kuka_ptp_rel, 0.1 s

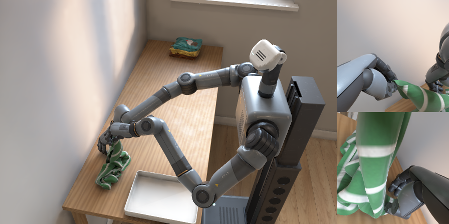R joints 76 19 -84 44 91 -35 -1, 749 0 18, 0 0 -100, 76 65 0, 25, tips 17 26 123, 25 68 125, 6 67 125, -14 68 121. L joints 36 28 -30 106 6 -71 42, 684 106 221, 42 -3 -91, -90 9 -42, 0, tips 16 -45 121, 24 -54 124, 6 -55 123, -13 -51 121. Torso joints 676. Base. Camera 367 1010 1208, 6 -75 -66, -100 -9 1

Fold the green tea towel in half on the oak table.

R: PTP_REL {A1 0.01, A2 0.08, A3 -0.04, A4 0.14, A5 -0.06, A6 0.02, A7 0.11}
R: GRIP(25.3)
